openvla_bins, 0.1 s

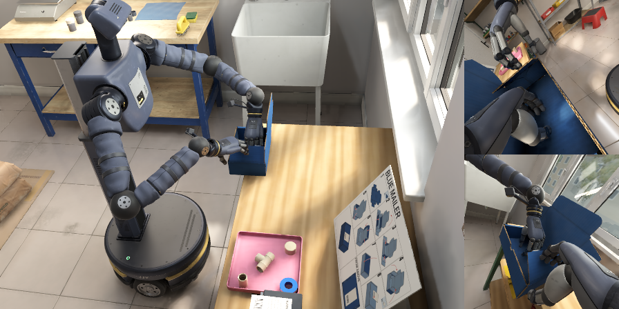R 3 3 1652, 23 53 82, 77 -61 18, 65, tips 15 7 125, 21 87 125, 4 87 125, -12 88 122, -27 90 109. L 80 -23 1794, 9 76 64, 17 -65 75, 30, tips 14 -25 125, 21 -69 125, 4 -70 125, -12 -70 122, -27 -72 109. Base. Camera 1961, -9 -75 -65

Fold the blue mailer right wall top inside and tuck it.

130 129 131 121 119 122 178 128 128 128 128 128 128 128 128 128 128 128 128 128 128 128 128 128 128 128 128 128 77 128 128 128 128 128 128 128 128 128 128 128 128 128 128 128 128 128 128
